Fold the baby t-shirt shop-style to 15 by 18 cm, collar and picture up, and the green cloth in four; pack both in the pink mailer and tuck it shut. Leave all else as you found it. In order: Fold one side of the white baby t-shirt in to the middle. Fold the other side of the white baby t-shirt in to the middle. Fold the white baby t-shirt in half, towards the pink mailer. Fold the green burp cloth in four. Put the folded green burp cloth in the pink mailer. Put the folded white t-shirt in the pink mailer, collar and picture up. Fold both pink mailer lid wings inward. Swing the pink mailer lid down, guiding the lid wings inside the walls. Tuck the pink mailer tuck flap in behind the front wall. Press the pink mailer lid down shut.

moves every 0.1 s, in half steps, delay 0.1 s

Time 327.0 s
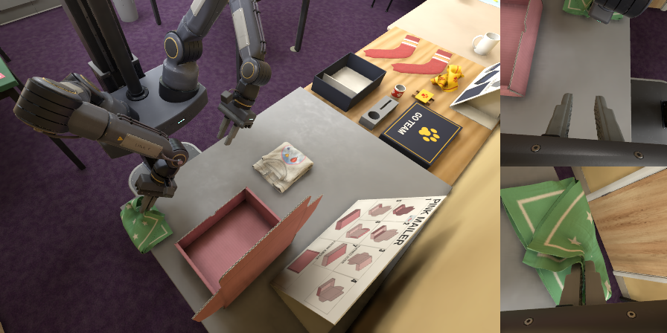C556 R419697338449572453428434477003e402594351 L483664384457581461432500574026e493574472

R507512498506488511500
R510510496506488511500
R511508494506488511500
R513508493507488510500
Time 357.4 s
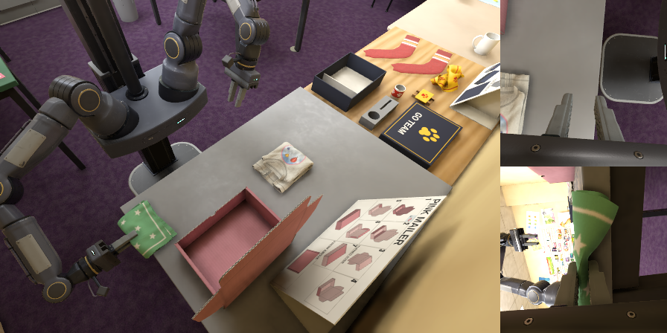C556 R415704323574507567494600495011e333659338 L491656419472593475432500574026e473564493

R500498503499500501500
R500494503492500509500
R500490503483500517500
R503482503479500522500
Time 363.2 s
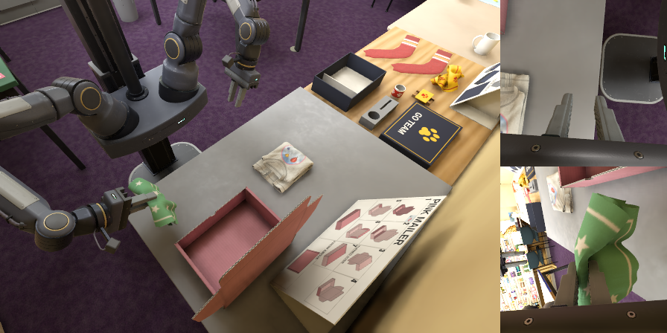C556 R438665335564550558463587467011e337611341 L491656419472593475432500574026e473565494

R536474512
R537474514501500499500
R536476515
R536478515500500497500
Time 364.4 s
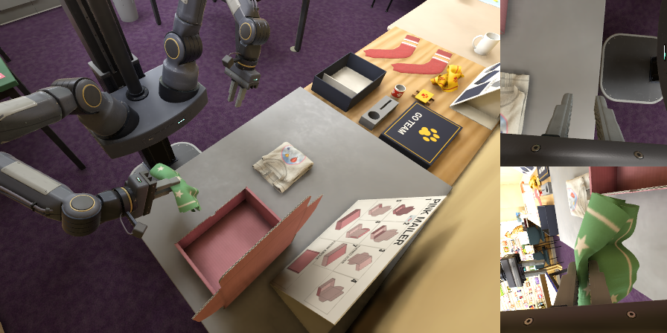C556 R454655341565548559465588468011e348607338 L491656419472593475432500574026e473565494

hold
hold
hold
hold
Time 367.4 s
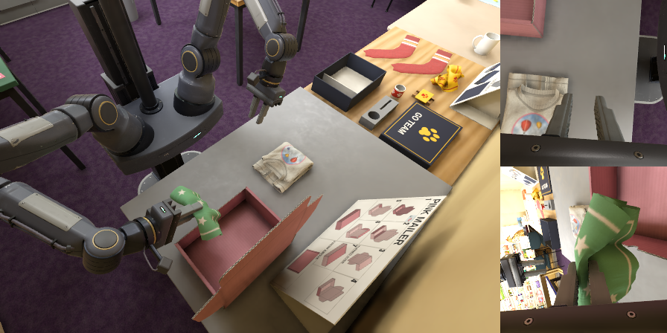C556 R471655322565548559465588468011e364607320 L508656400472593475433500574026e491565475

hold
hold
hold
hold
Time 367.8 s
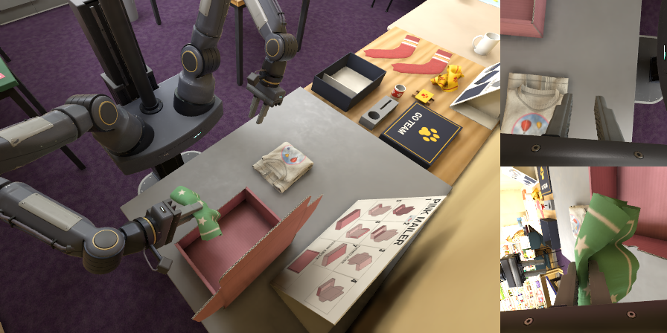C556 R471655322565548559465588468011e364607320 L508656400472593475433500574026e491565475

hold
hold
hold
hold
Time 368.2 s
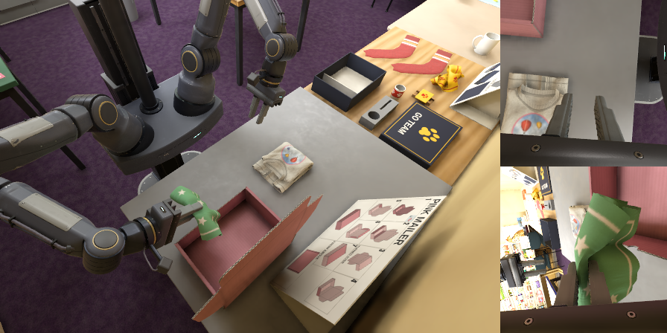C556 R471655322565548559465588468011e364607320 L508656400472593475433500574026e491565475

hold
hold
R510498501
R520500500
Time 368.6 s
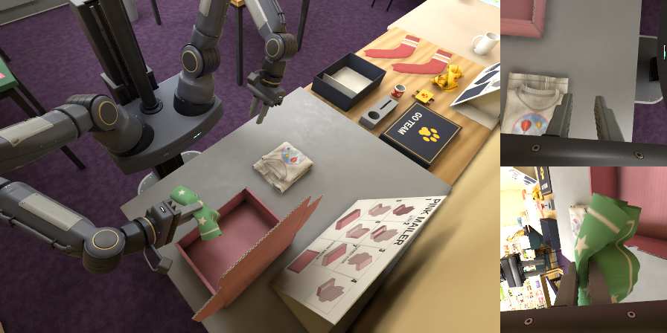C556 R471655322565548559465588468011e364607320 L508656400472593475433500574026e491565475

R537500499
R549500498
R561500498
R568502496
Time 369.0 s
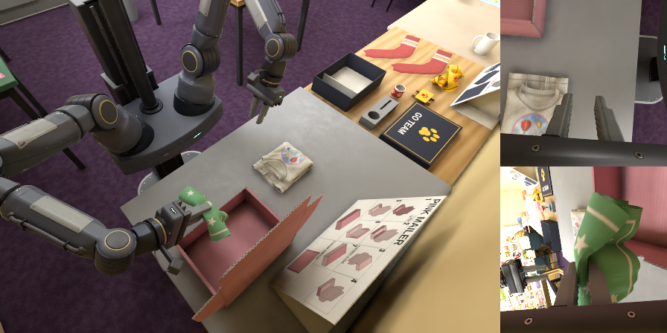C556 R478655321565548559465588468011e370609318 L508656400472593475433500574026e491565475

R569502498500500500500
R566502501
R558502501
R548504502
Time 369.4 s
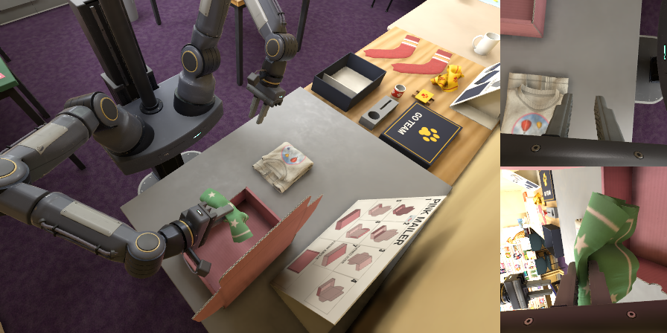C556 R492656321565547559465588468011e383612315 L509656400472593475433500574026e491565475

R537510505
R530516507
R524524507
R523532505
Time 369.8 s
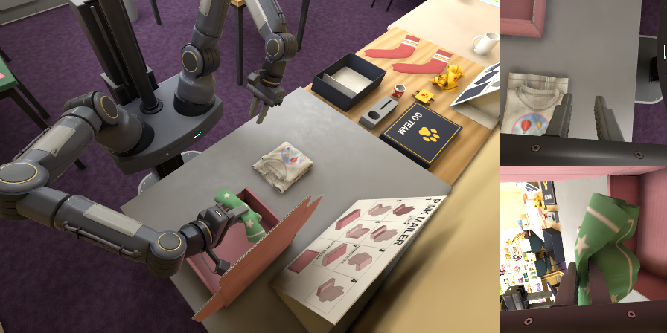C556 R501658321565547559465588468011e391615314 L509656400472593475433500574026e491565475

R520538505
R518540507
R514542508
R513540510
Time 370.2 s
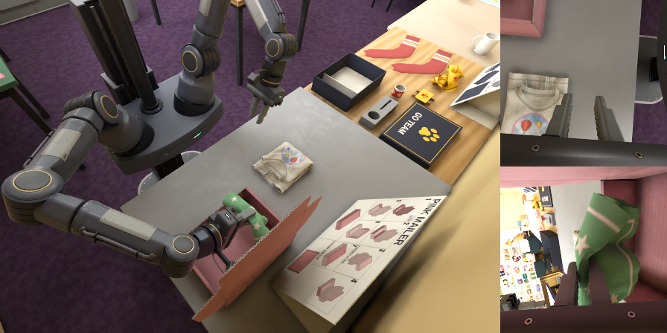C556 R506666322565547559465588468011e395620313 L509656400472593475433500574026e491565475

R513536513
R513534513
R512536514
R510534513500500500500e514534494
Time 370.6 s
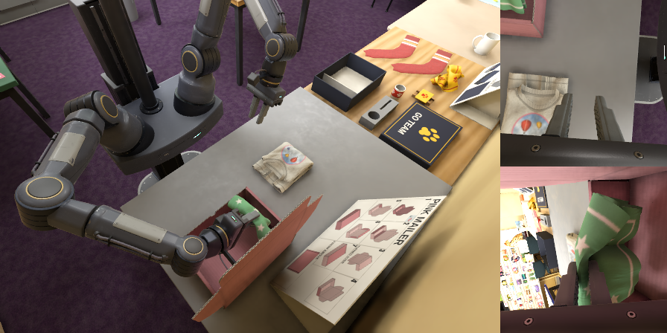C556 R509674324565547559465588468011e398625312 L509656400472593475433500574026e491565475

R509532511e510532496
R506528506e511524497
R499524501497500503500
R491520494494500506500
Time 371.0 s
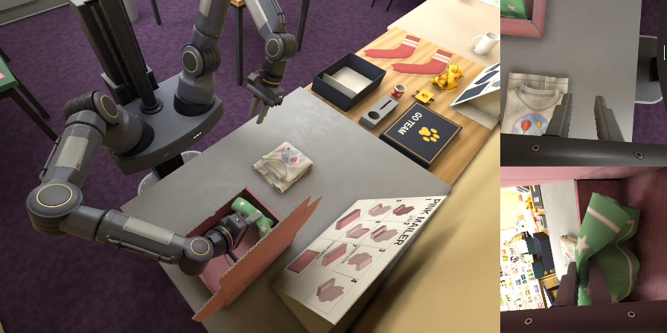C556 R511681326565547559465588468011e400630311 L509656400472593475433500574026e491565475

R484516487493500507500
R479514485493500507500
R476514482493500507500
R476514482493500507500
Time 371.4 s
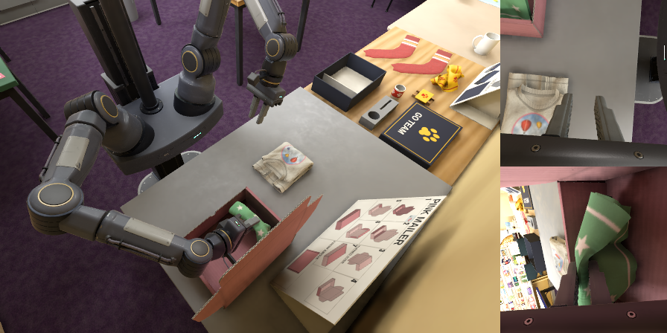C556 R508685324563552557461585465011e400629312 L509656400472593475433500574026e491565475

R477514481492500509500
R479516482490500510500
R480518483489500511500
R479520485489500511500
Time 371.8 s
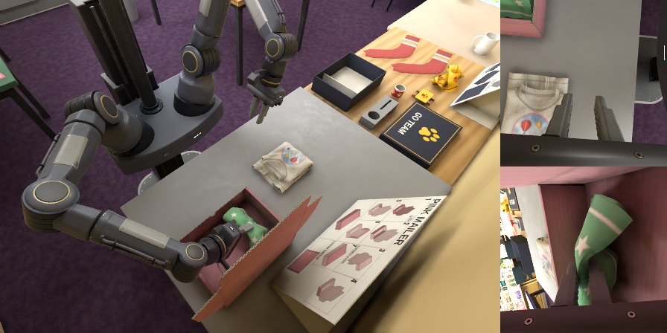C556 R504688320560559554456581460011e399626312 L509656400472593475433500574026e491565475

R479520485490500513500
R480520483492500511500
R480518483490500510500
R480520486490500510500
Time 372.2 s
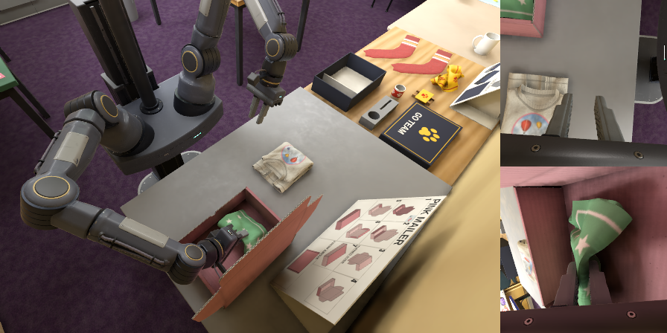C556 R500693316555567550450574455012e400624313 L509656400472593475433500574026e491565475

R480522486490500510500
R483522486490498510500
R483522486490500510500
R484518487490500510500
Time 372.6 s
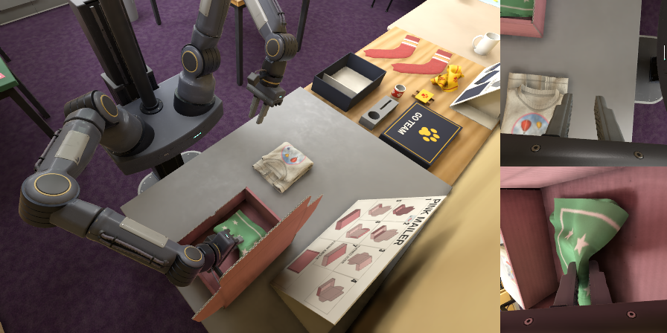C556 R496697313550574545445567450012e400622313 L509656400472593475433500574026e491565475

R486514492490500510500
R493508496490500510500
R496504499
hold
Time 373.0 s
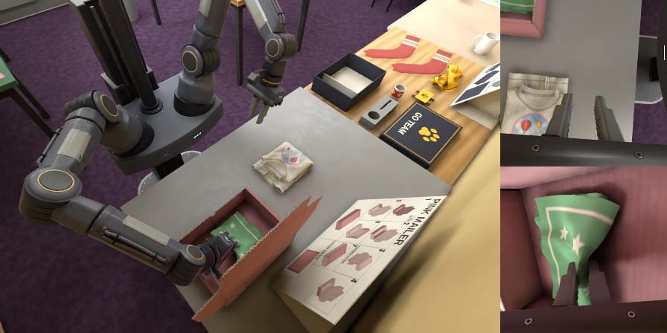C556 R493701311544580540441560446012e402620314 L509656400472593475433500574026e491565475

hold
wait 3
R499498501500500500510
R499498501500500500507
hold
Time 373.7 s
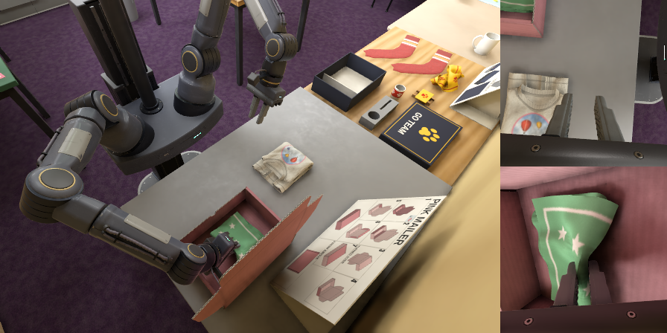C556 R493701310543581540440559445012e402619314 L509656400472593475433500574026e491565475

hold
hold
hold
R500496503500500500511
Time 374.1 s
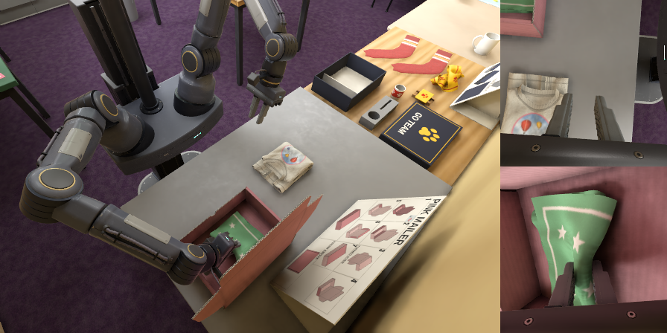C556 R493701310543581540440559445019e402619314 L509656400472593475433500574026e491565475

hold
hold
hold
hold
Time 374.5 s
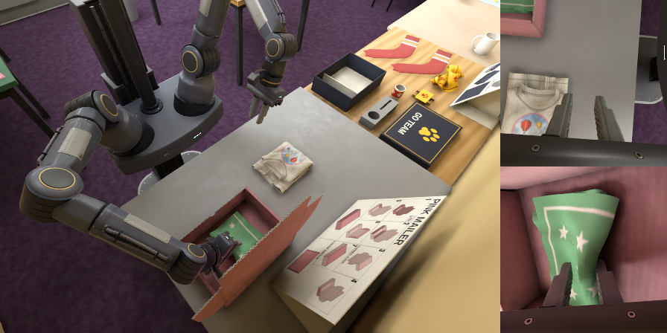C556 R493701311543581540440559446030e403619314 L509656400472593475433500574026e491565475

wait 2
R496496499499500501500
R493494496497500503500
R490490493
R489488492497500503500
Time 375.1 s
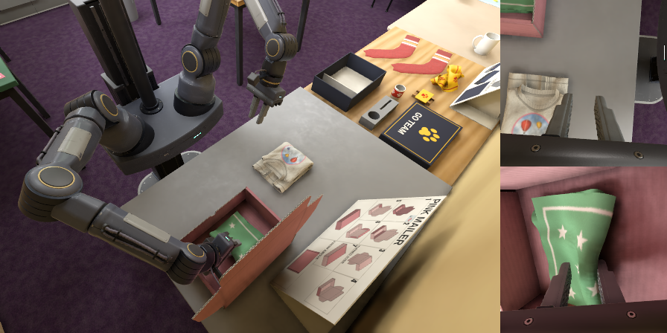C556 R493700310542582539440557445030e403618315 L509656400472593475433500574026e491565475

R486484489497500503500
R486480489497500503500
R486478489497500503500
R487478493497500503500
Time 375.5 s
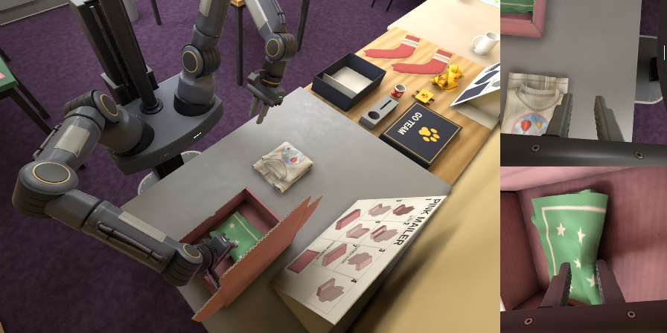C556 R490697308541583538439556444030e401615315 L509656400472593475433500574026e491565475

R490472496493500507500
R493464499490500510500
R494456500487500513500
R493452502489500514500
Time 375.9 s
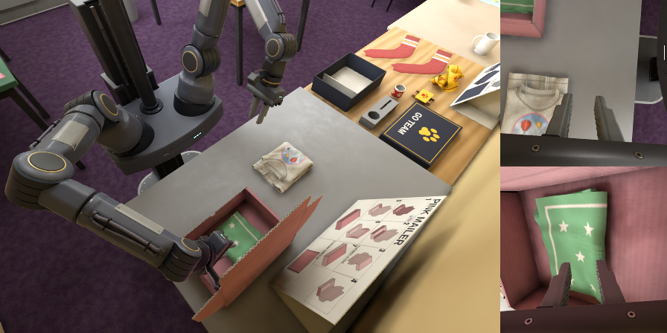C556 R489692306537586534436550442030e401610317 L509656400472593475433500574026e491565475

R493450504489500514500
R492452506487500513500
R492458514486500514500e509464523
R493458524485498516503
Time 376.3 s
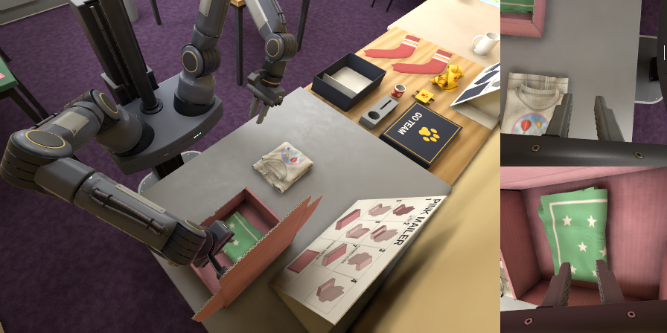C556 R487682307529592526432539438030e404601323 L509656400472593475433500574026e491565475

R496458535486500517500
R496460544486500517504
R496464547485500516500
R496468547485500516503
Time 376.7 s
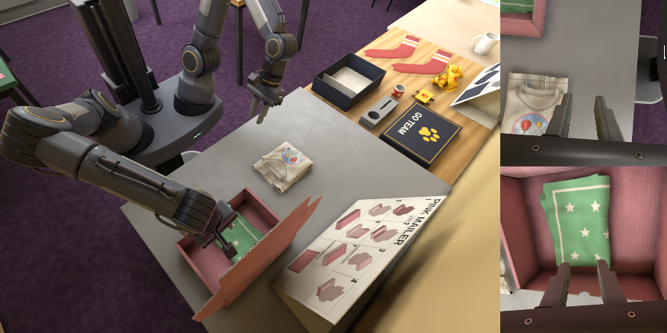C556 R486673314516597515428522434034e406592329 L509656400472593475433500574026e491565475

R496474538486500517500
R498482525487500516500
R499492513492500509500
hold
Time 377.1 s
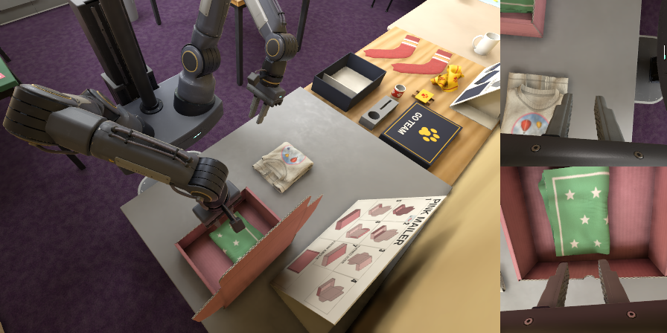C556 R486669321506600505426508433035e410586336 L509656400472593475433500574026e491565475

hold
hold
R490498499506500494503 L504504499504500496507
R482498496513500487505 L513512496508500491514
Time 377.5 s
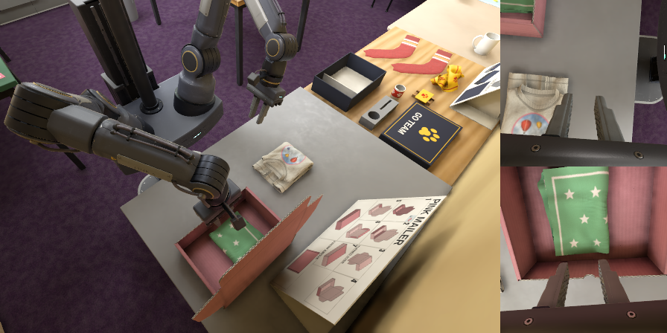C556 R486669321506600505426507433035e411585337 L509656400472593475433500574026e491565475

R465496491515500481500 L524522490510500487500
R452494487515500481503 L534530485510500487521
R438492484515500484500 L542538482510500487500
R432492484515498484500 L546544481511500489508
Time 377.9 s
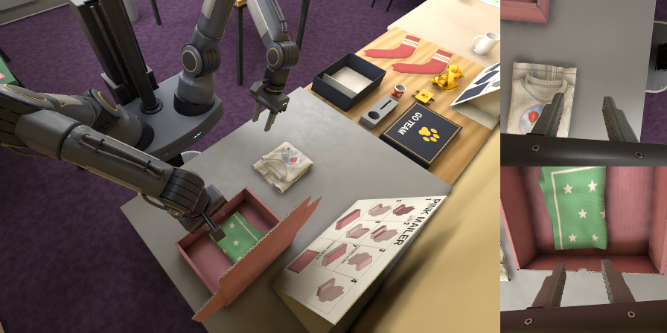C556 R478668319517597515428523435043e400584334 L514661398480596482433500574047e495566470

R423494481517500483500 L548548480510498487500
R419494480517500483505 L545548480510500487506
R418492481515500484500 L539546482510500487500
R419492483514500483500 L535544484510500487500
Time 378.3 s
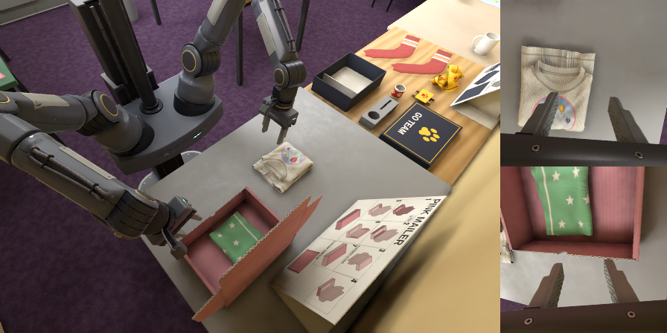C556 R463667314528592526432539438048e384583334 L524671393488599489433500574060e504570461

R422496486514500483500 L530542487507500490500
R429498490517500483505e441514501 L525542488504500493504
R432502492518500481500 L522544488503500494500
R435508495520500480500 L520544488504500496500
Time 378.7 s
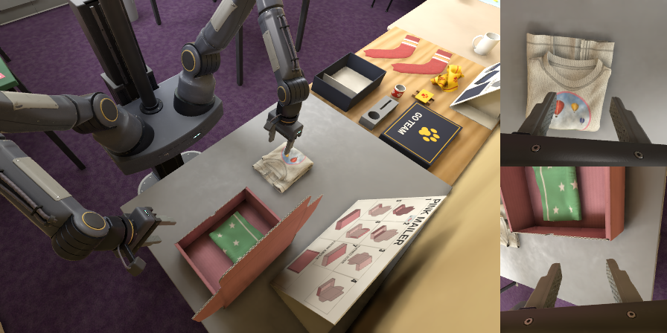C556 R447666311540585536437553443053e370583336 L530681390494600494433500574064e509574452

R433514497521500478500 L518544490504500496500
R434520499521498478505 L517542491503500494504
R431528500521498476500 L515538493503498494500
R429536501521500476500 L514534494504498496500
